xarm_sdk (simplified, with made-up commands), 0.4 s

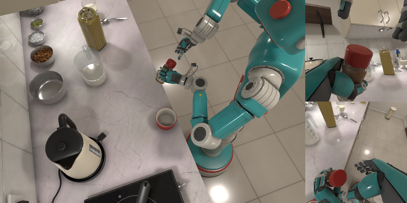R 339 50 1134, 22 60 -77, 42 -77 -48, 55, tips 10 -2 82, 14 64 83, 3 63 83, -8 64 80, -19 64 70. L 382 96 1061, 82 -36 -44, -57 -57 -59, 18, tips 10 -14 80, 16 -41 80, 3 -44 81, -8 -49 80, -18 -53 72. Camera 182 581 1807, 21 -40 -89, -90 -44 -1
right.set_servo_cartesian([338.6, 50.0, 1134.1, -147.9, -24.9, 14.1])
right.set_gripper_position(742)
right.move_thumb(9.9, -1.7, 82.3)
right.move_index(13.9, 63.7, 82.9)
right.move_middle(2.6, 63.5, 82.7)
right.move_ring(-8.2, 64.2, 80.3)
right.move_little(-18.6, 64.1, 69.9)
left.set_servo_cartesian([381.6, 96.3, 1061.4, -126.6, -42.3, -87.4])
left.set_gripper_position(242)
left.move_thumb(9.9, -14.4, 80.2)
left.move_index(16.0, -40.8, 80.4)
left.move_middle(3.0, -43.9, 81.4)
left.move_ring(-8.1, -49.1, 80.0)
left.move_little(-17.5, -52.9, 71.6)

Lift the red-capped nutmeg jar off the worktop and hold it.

right.set_servo_cartesian([338.6, 50.2, 1132.9, -145.5, -21.7, 8.1])
right.set_gripper_position(747)
right.move_thumb(10.0, -2.0, 82.2)
right.move_index(13.8, 63.8, 82.9)
right.move_middle(2.6, 63.6, 82.7)
right.move_ring(-8.3, 64.0, 80.3)
left.set_servo_cartesian([380.0, 91.8, 1060.7, -126.3, -41.7, -87.7])
left.set_gripper_position(45)
left.move_thumb(14.6, -52.1, 59.4)
left.move_index(13.0, -23.8, 74.3)
left.move_middle(3.1, -34.5, 76.7)
left.move_ring(-8.3, -40.9, 78.1)
left.move_little(-17.0, -48.0, 71.8)
